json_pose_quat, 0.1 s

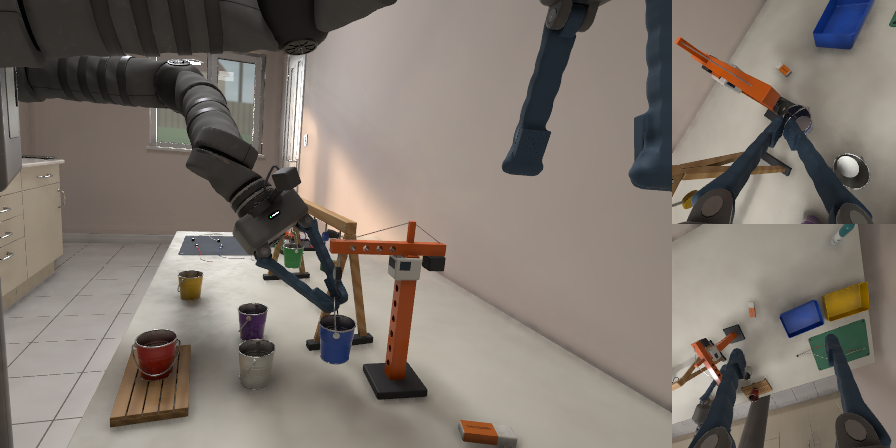R 451 -652 1120, 0 0 -100, -52 -85 0, 124. L 454 -377 916, 44 -55 -70, -87 -6 -50, 0. Camera 151 -777 1114, 59 79 -18, 81 -58 8
{"right": {"position": [0.451, -0.652, 1.120], "rotation": [0.001, 0.962, -0.272, 0.000], "gripper": 0.124}, "left": {"position": [0.454, -0.377, 0.916], "rotation": [0.024, 0.620, -0.683, 0.385], "gripper": 0.000}}

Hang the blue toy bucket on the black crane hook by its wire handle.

{"left": {"position": [0.454, -0.377, 0.917], "gripper": 0.015}}
